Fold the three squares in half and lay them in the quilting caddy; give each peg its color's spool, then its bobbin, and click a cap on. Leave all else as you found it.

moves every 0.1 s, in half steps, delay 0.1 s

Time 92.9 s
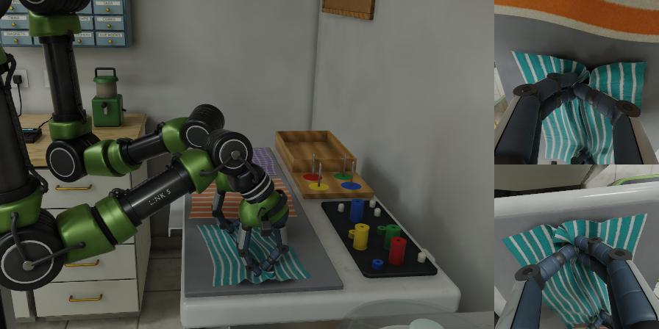C521 R512624449497600500401497488000t500490646i512505647m488506647e423595411 L498625491497600500599503512000t500504640i512493644m488494643e406595517

L492500500
hold
hold
hold
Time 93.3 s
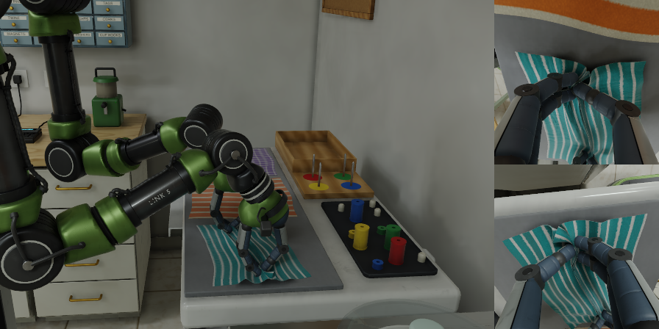C521 R512624449497600500401497488000t500490646i512505647m488506647e423595411 L497625491496600500599504512000t500504640i512493644m488494643e405596517

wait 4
R498494500 L500494500
R500486500 L500486500
R500476500500500498500 L504476500
R502468500 L508468500
R502464500 L512462503
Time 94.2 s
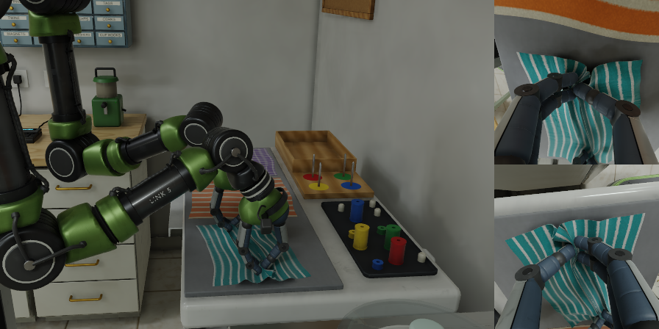C521 R512622449497600500401497488000t500490646i512505647m488506647e423595412 L498623491497600500599503512000t500504640i512493644m488494643e406595517

R502460500 L514460503
R502456500 L516454503500500498500
R502452500500500498500 L518452501
R504450502 L520448501
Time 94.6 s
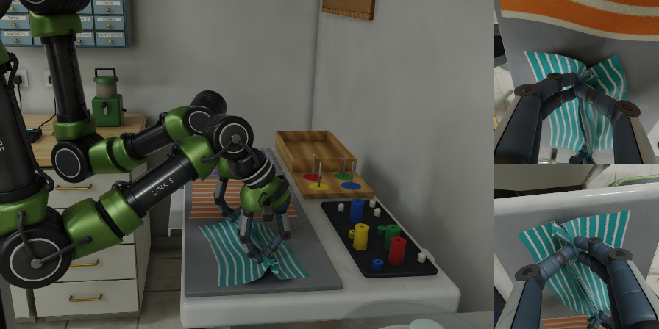C521 R513616449498600500401498488000t500490646i512505647m488506647e425595413 L500617491497600500599503512000t500504640i512494644m488494643e410595515

R504448502 L520448501500500498500
R504448502 L520446501
R504448500 L522446501500500498500
R504448500500500498500 L522446503
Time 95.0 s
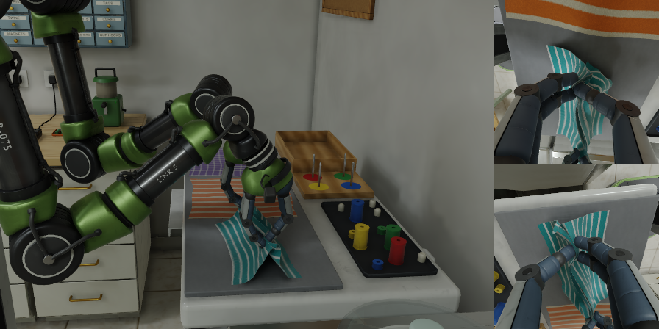C521 R514608449499600500401499488000t500490646i512505647m488506647e429594415 L504608491498600500599502512000t500504640i512494644m488494643e416595513

R504450500 L520448503500500498500
R502452500 L518450503
R502454502 L516454501
R502458502 L514458501
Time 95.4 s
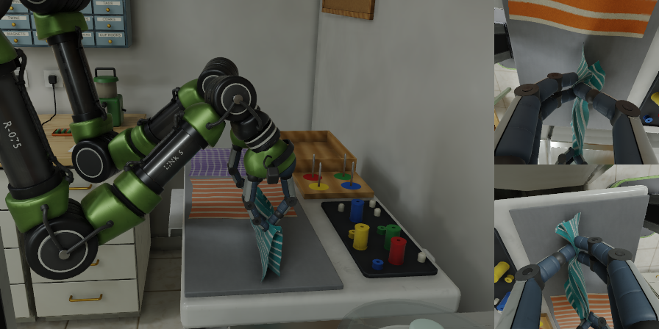C521 R515599449500600500401500488000t500490646i512505647m488506647e434593417 L508600492499600500599501512000t500504640i512494644m488494643e423593511

R502462500500500498500 L512462501500500498500
R500468500 L508468500
R498474500 L506472500
R498484500
